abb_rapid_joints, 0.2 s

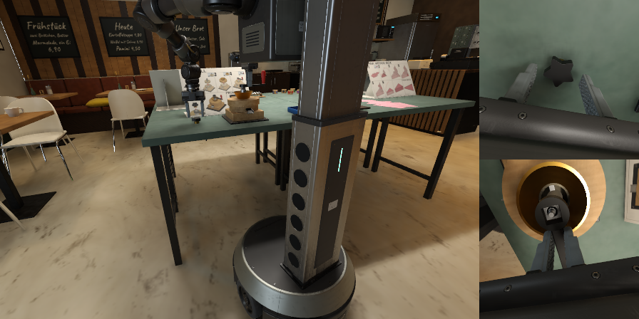R joints 106 9 -112 109 -66 9 -68, 461 -71 960, 0 0 -100, 97 -22 0, 15. L joints 94 22 -127 92 -54 2 -49, 534 216 825, 0 0 -100, -48 -88 0, 62. Torso joints 756. Base. Camera -562 578 1049, 80 -45 -40, -50 -86 -4
T_ROB_R: MoveAbsJ [105.9,8.9,-112.4,109.0,-66.1,8.5,-68.2], vmax, fine, tool0;
T_ROB_R: g_MoveTo 15.3;
T_ROB_L: MoveAbsJ [93.8,21.9,-127.3,92.2,-54.2,2.0,-48.8], vmax, fine, tool0;
T_ROB_L: g_MoveTo 61.7;
Set_torso [756.2];
Set_base [0.0,0.0,0.0];

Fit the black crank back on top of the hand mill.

T_ROB_R: MoveAbsJ [105.0,8.5,-112.9,108.5,-65.9,7.7,-68.4], vmax, fine, tool0;
T_ROB_R: g_MoveTo 0.0;
T_ROB_L: MoveAbsJ [91.4,21.8,-126.4,90.5,-54.1,0.7,-50.1], vmax, fine, tool0;
Set_torso [753.7];
Set_base [-0.1,0.0,0.0];
